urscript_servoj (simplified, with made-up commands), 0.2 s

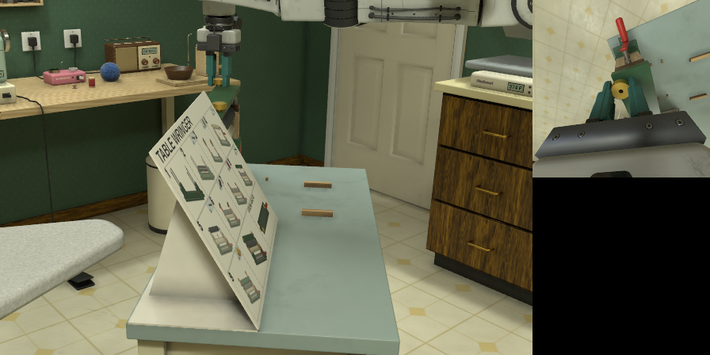R joints -26 85 70 27 -69 -95 -107, 1010 103 225, 0 1 -100, -95 -30 0, 25. Torso joints 450. Base. Camera 76 1376 517, 50 -80 -32, -84 -53 2
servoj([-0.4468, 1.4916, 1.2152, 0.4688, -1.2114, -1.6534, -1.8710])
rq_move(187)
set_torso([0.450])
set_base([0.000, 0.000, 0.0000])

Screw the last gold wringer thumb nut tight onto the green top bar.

servoj([-0.4431, 1.5090, 1.2880, 0.4548, -1.2806, -1.6387, -1.3922])
rq_move(254)
set_base([0.000, 0.000, -0.0005])
